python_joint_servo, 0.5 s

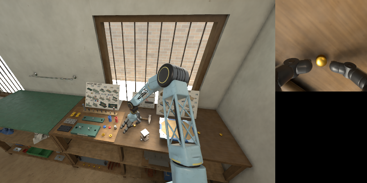R joints 14 48 27 105 -36 37 -74, 708 71 17, -1 -1 -100, -34 94 0, 32, tips 0 -29 157, 30 125 157, 0 26 160, -30 124 157. Torso joints 480. Base. Head -12 33. Camera 27 184 872, 82 -18 -55, -21 -98 0
arm.servo_j([0.249, 0.839, 0.479, 1.829, -0.626, 0.637, -1.300])
arm.gripper.move(0.032)
arm.move_thumb(0.000, -0.029, 0.157)
arm.move_index(0.030, 0.125, 0.157)
arm.move_middle(0.000, 0.026, 0.160)
arm.move_ring(-0.030, 0.124, 0.157)
torso.move(0.480)
base.move(0.000, 0.000, 0.000)
head.move(-0.212, 0.584)

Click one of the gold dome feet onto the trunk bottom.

arm.servo_j([0.243, 0.847, 0.471, 1.831, -0.633, 0.623, -1.293])
arm.gripper.move(0.017)
arm.move_thumb(0.000, -0.021, 0.157)
arm.move_index(0.030, 0.126, 0.157)
arm.move_middle(0.000, 0.017, 0.160)
